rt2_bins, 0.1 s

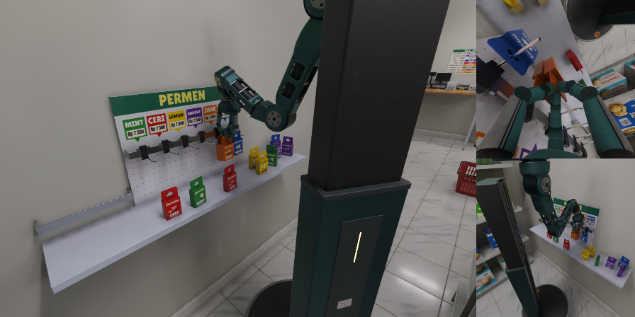R 390 231 226, -7 11 -99, -88 47 11, 2, tips 0 -8 152, 10 6 153, -7 4 152. Base. Camera -556 385 508, 90 -19 -38, -21 -98 -3

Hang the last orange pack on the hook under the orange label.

0 129 128 128 128 128 128 255 128 128 128 128 128 128 128 128 128 128 128 128
